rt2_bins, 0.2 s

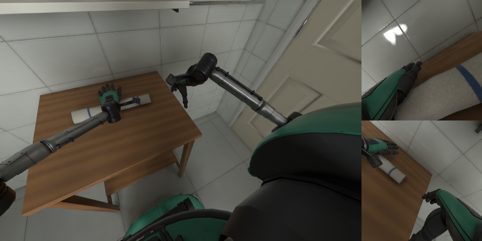R 506 -268 88, 0 -1 -100, 100 0 0, 96, tips 15 -12 123, 21 106 124, 4 106 125, -12 107 121, -28 105 102. L 698 -14 -23, 44 -9 -89, -90 -5 -43, 30, tips 55 -104 75, 27 -143 97, 5 -153 102, -17 -145 97, -40 -123 86. Base. Camera 139 -40 475, 50 -35 -79, -48 -87 8

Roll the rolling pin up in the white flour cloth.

0 128 128 128 128 128 128 0 128 128 128 128 128 128 128 128 128 128 128 128 128 128 128 128 130 136 128 128 128 176 128 128 128 128 128 128 128 128 128 128 128 128 128 128 128 128 128 128
